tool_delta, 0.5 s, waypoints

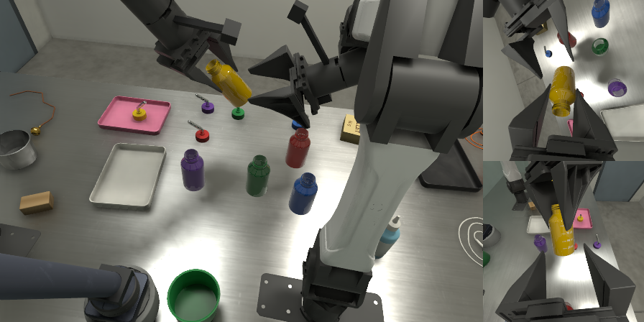R 38 327 479, -85 51 11, 1 -20 98, 70. L -15 312 474, 49 83 25, -56 52 -64, 44. Camera 527, 3 74 67, 100 -4 0

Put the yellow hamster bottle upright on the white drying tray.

R487507462510464444500 L459577467466474503496
